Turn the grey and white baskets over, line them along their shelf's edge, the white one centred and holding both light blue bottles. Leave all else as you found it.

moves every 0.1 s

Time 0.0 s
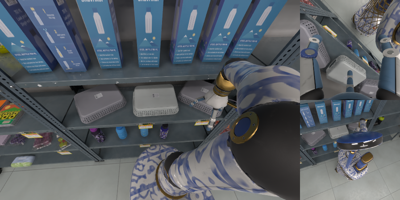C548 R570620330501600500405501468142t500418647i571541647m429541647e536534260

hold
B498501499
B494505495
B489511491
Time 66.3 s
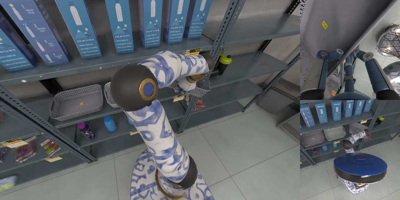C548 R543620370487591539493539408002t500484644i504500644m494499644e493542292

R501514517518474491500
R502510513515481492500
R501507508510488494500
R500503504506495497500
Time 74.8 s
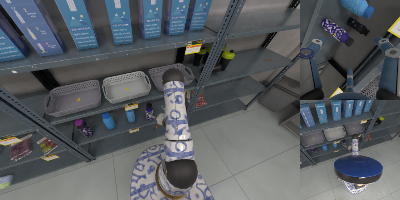C548 R509692377457549576483413547129t500428647i562536647m437536646e524581346

R466531497487523533500
R466532496488522534500
R467533495490520536500
R467534494492518537500
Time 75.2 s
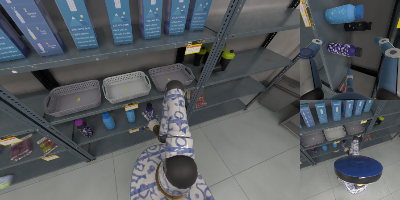C548 R494706376459540582543429556129t500428647i562536647m437536646e530602353

R467535493493517538500
R467535492494515539500
R467535492495513540500
R468534494496511538500e502572484
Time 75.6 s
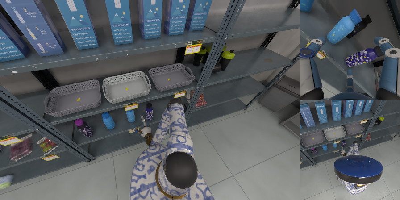C548 R480721373460524589585472545129t500428647i562536647m437536646e537634352

R471529501496508531500
R475522510497505523500
R480514519499502513500
R484508523
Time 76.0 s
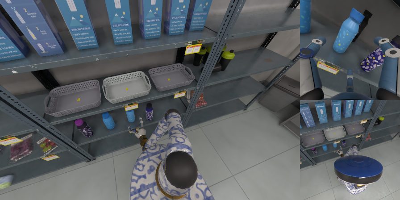C548 R471729379462516591592500539129t500428647i562536647m437536646e535652347

R489504520
R493502514500498500500
R496500507500499500500
hold
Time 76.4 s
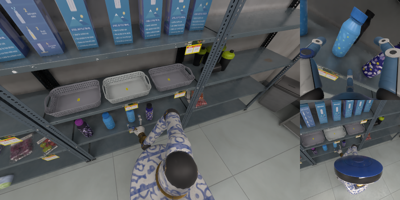C548 R468729384461515591592500540129t500428647i562536647m437536646e533652347

hold
hold
R499500504i501500500
R496501509
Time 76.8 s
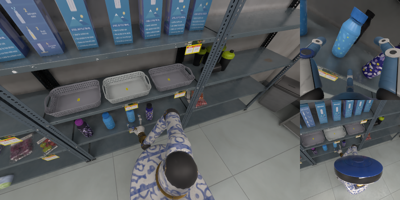C548 R468729385461515591592500540129t500428647i563536647m437536646e533652347

R493501516
R490502521
R489502525
R488502527
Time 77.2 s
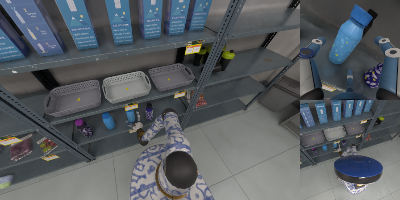C548 R463730394461515591592500540129t500428647i563536647m437536646e530652347

R488502526
R490502523
R491501518
R494501515
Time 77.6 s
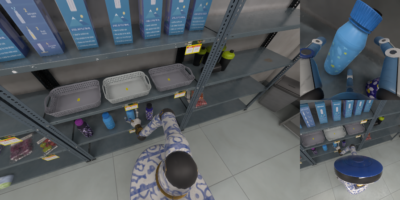C548 R459731404461515591592499540129t500428647i563536647m437536646e526652347

R496501510
R497501506
hold
hold
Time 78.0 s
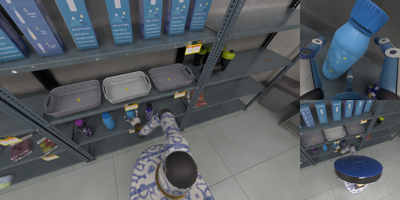C548 R458732406461516591592499540129t500428647i563536647m437536646e525652347

hold
Rt500505500i495498500m505498500
hold
Ri495498500m505497500
Rt500502500i496497500m505497500
Ri496497500m505497500
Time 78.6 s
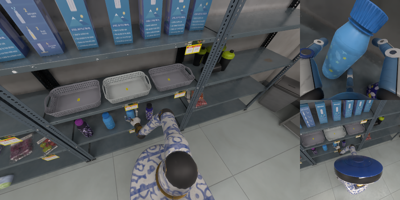C548 R458732406461516591592499540117t500433647i558534647m443533646e525652347

Rt500502500i496497500m505497500
Rt500503500i495497500m505497500
Rt500503499i495497500m505497500
Rt500504500i495498500m505497500
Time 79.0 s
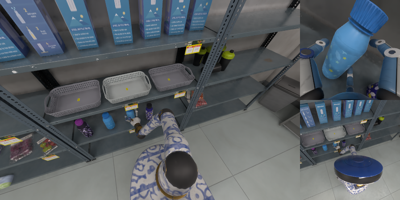C548 R458732406461516591592499540106t500436647i552530646m449529646e525652347

Rt500504500i495497500m505497500
Rt500504500i495497500m505497500
Rt500504500i495497500m505497500
Rt500504500i495497500m505497500
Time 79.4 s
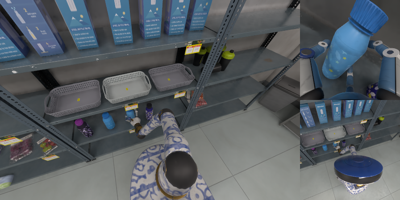C548 R458732406461516591592499540094t500441647i547527646m455526646e525652347

Rt500505500i495497500m505497500
Rt500499500i495497500m500500501
Rt500499500i495497500
Ri496498500m499500500
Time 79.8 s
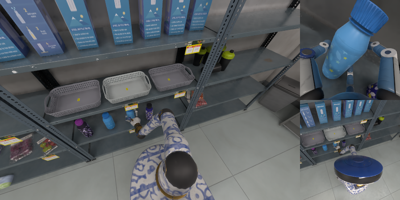C548 R458732406461516591592499540089t500441647i541524646m456526647e525652347

Ri496498500
Rt500505500m503498500
Rt500511500i491494499m510494499
Rt500516499i485491496m516490497
Rt500517499i484489496m516489497
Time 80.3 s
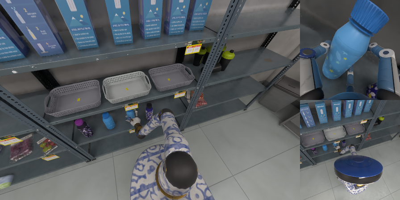C548 R458732406461516591592499540080t500444646i535522646m461525646e525652347

Rt500519499i485488496m515488497
Rt500519498i490487497m510488497
Rm510487498
Rt500518499i491487497m509487498
hold
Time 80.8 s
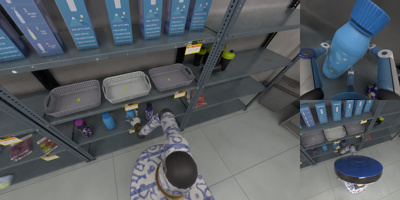C548 R458732406461516591592500540075t500445646i532522646m465524646e525652347

R500498501i491485496m509486497
R499495501
R500491500i492485496m508486497
R501487497
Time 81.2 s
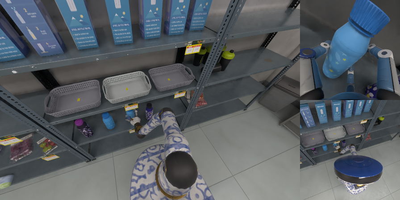C548 R458729406461516591592499540075t500444646i532521646m464524646e525651348

R501488497i493485497m508486497
R500494499
hold
Rt500519498i494485497m507486497
hold
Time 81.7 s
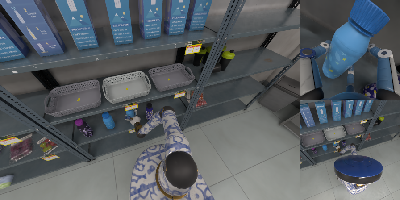C548 R458727405461516591592499540076t500444646i532521646m464523646e526648349

R503498498i495485497m506486498
R508497495500499500500
R516495490500498500500
R525493484500497500500m505486498
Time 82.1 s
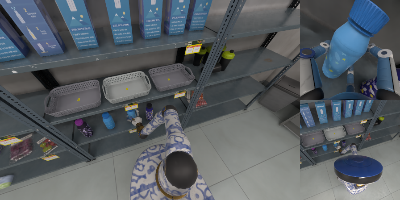C548 R463725402459516590591499542076t500443646i532520646m464523646e529646349

R532491479500496500500
R535490477500495500500
R537490477501495500500
R537489477501496500500
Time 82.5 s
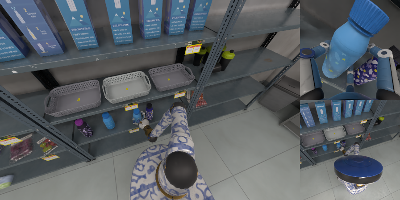C548 R478721392453516587588499548076t500443646i532520646m464523646e541640350

R536484479500496501500
R535475482500496501500
R534466485501497500500
R532458488501497500500
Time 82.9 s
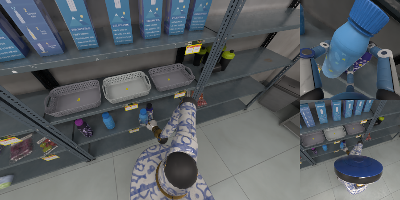C548 R492710384449516584585500552076t500443646i532520646m464523646e553628349

R531453490501497501500
R531450491501497501500e520447491
R529448492501497501500e516442488
R526447494501496500500
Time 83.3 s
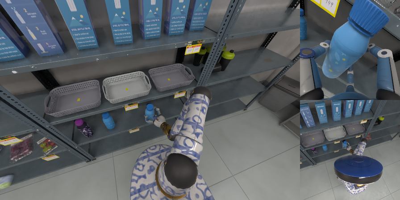C548 R505688380445516582583500556076t500443646i532520646m464523646e562605346

R523444497501495500500
R518441501501494501500
R515438503500493501500
R515437504500493500500
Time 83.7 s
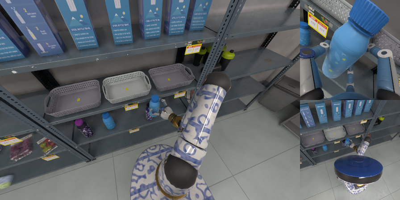C548 R512663380438516577578501563076t500443646i532520646m464522646e563576334

R513438504501493500500
R511439505501494501500
R506440507
R499442510501500500500
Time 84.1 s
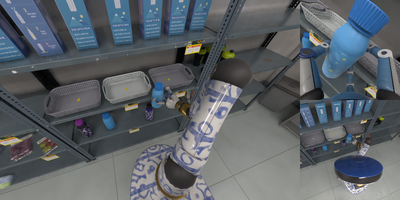C548 R516637383433516573574500567076t500443646i532520646m464522646e555552315

R494443512501502500500
R490444513501504501500
R486449515501505501500
R481458518500506500500
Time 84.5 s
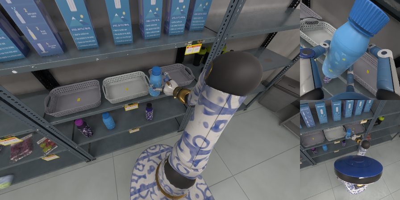C548 R511615389438516577578500563076t500443646i532520646m464522646e541539298

R477472523500507500500
R471486528500508500500
R467497532500509500500
R465502533500510499500
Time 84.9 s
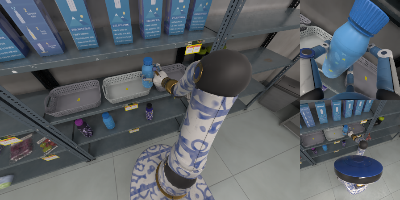C548 R499610402447516583584500554076t500443646i532520646m464522646e534537296

R464503532499510499500
R463505532499509500500
R464505532499509500500
R466505531499509499500
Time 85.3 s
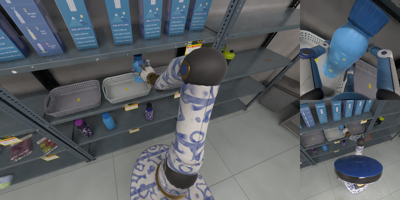C548 R484611416458518589591501542076t500443646i532520646m464522646e529540305

R471504525499507499500
R479504517499505500500
R489503510500503500500
R496502504500502499500
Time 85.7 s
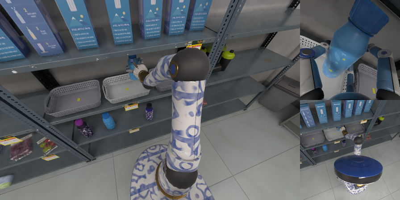C548 R477612423464518592593501536076t500443646i532520646m464522646e524544312

hold
R500500500
hold
hold
R500504501
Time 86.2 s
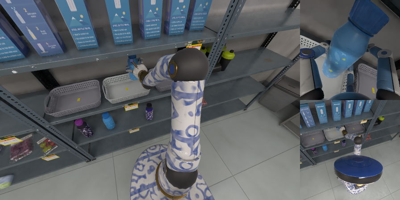C548 R476612423465519592593500536076t500443646i532520646m464522646e524544312

R500510503
R499518505
R499525506
R500531506
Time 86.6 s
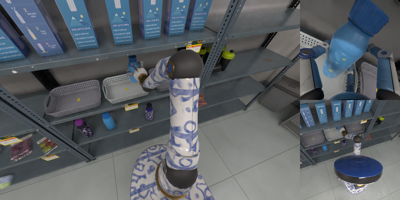C548 R476621425465519592593500536076t500443646i532520646m464522646e523548318

R500533505
R500531503
R500527501
R500520500
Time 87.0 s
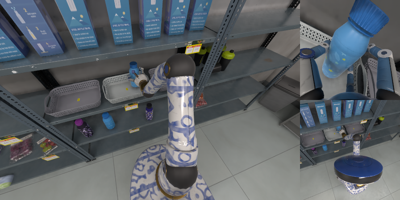C548 R476634426465519592593500536076t500443646i532520646m464522646e523555327

R500514499
R500509499
R500505500
hold
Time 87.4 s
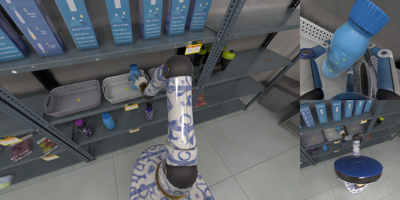C548 R476637426465519592593500536076t500443646i532520646m464522646e523558330

R500500500
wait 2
R500499499t500515499i495493498m504490498
R501498498t500505500i499496500m501496500
R501498498t500499500i501500500m499500500
